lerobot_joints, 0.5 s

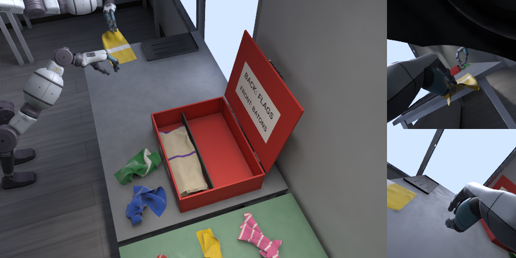R joints 51 35 -22 119 9 -67 36, 781 -221 106, 43 0 -90, 90 1 43, 24, tips 21 36 153, 30 80 155, 6 80 155. L joints 82 23 -23 34 116 -97 -97, 859 217 41, 0 -75 -67, 0 67 -75, 0, tips 22 -51 154, 32 -65 156, 7 -61 154. Torso joints 407. Base. Camera 756 -1591 1254, 20 59 -78, 95 -32 0
{"right_j1.pos": 50.8, "right_j2.pos": 34.6, "right_j3.pos": -22.3, "right_j4.pos": 118.5, "right_j5.pos": 9.4, "right_j6.pos": -67.3, "right_j7.pos": 35.8, "right_grip.pos": 20, "right_thumb_x.pos": 21.3, "right_thumb_y.pos": 35.6, "right_thumb_z.pos": 153.3, "right_index_x.pos": 29.6, "right_index_y.pos": 79.9, "right_index_z.pos": 154.8, "right_middle_x.pos": 5.8, "right_middle_y.pos": 80.2, "right_middle_z.pos": 154.5, "left_j1.pos": 81.9, "left_j2.pos": 22.9, "left_j3.pos": -22.7, "left_j4.pos": 33.8, "left_j5.pos": 116.3, "left_j6.pos": -96.9, "left_j7.pos": -97.0, "left_grip.pos": 0, "left_thumb_x.pos": 21.6, "left_thumb_y.pos": -50.8, "left_thumb_z.pos": 154.0, "left_index_x.pos": 31.9, "left_index_y.pos": -64.7, "left_index_z.pos": 155.6, "left_middle_x.pos": 6.8, "left_middle_y.pos": -60.9, "left_middle_z.pos": 154.3, "t1.pos": 407.3, "forward.pos": 0.0, "left.pos": 0.0, "turn_left.pos": 0.0}

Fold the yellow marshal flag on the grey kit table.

{"right_j1.pos": 50.7, "right_j2.pos": 34.6, "right_j3.pos": -22.3, "right_j4.pos": 118.6, "right_j5.pos": 9.4, "right_j6.pos": -67.4, "right_j7.pos": 35.8, "right_grip.pos": 20, "right_thumb_x.pos": 21.5, "right_thumb_y.pos": 36.2, "right_thumb_z.pos": 153.3, "right_index_x.pos": 29.6, "right_index_y.pos": 80.0, "right_index_z.pos": 154.7, "right_middle_x.pos": 5.8, "right_middle_y.pos": 80.1, "right_middle_z.pos": 154.5, "left_j1.pos": 81.8, "left_j2.pos": 26.6, "left_j3.pos": -25.2, "left_j4.pos": 42.1, "left_j5.pos": 114.1, "left_j6.pos": -94.5, "left_j7.pos": -90.8, "left_grip.pos": 0, "left_thumb_x.pos": 25.3, "left_thumb_y.pos": -83.4, "left_thumb_z.pos": 139.6, "left_index_x.pos": 28.1, "left_index_y.pos": -41.0, "left_index_z.pos": 144.6, "left_middle_x.pos": 6.4, "left_middle_y.pos": -50.3, "left_middle_z.pos": 148.8, "t1.pos": 407.2, "forward.pos": -0.2, "left.pos": -0.1, "turn_left.pos": 0.0}
